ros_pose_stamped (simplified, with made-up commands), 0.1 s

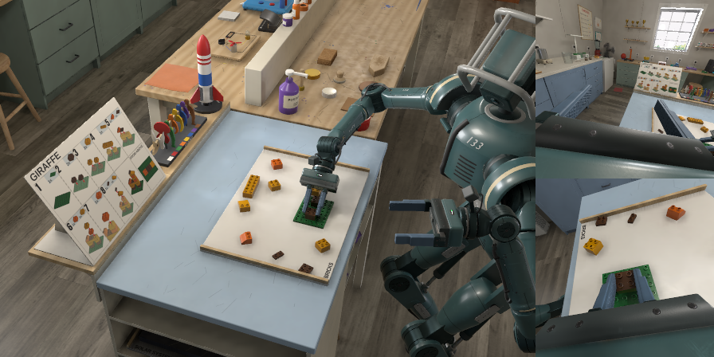R 498 -84 42, 34 71 -62, 90 -43 0, 30. L 412 364 397, 98 -18 -7, -19 -97 -14, 110. Base. Camera 785 1240 1221, -9 -78 -62, -99 10 2
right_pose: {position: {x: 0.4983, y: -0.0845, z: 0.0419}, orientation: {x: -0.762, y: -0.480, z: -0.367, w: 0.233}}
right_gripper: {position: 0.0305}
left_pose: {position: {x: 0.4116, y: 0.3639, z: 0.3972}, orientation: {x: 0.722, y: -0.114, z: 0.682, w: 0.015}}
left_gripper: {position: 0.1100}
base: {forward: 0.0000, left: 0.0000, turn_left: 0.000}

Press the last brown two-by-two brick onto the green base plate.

right_pose: {position: {x: 0.4975, y: -0.0859, z: 0.0409}, orientation: {x: -0.762, y: -0.480, z: -0.367, w: 0.233}}
right_gripper: {position: 0.0000}
left_pose: {position: {x: 0.4115, y: 0.3639, z: 0.3973}, orientation: {x: 0.722, y: -0.114, z: 0.682, w: 0.015}}
base: {forward: -0.0002, left: -0.0001, turn_left: 0.000}
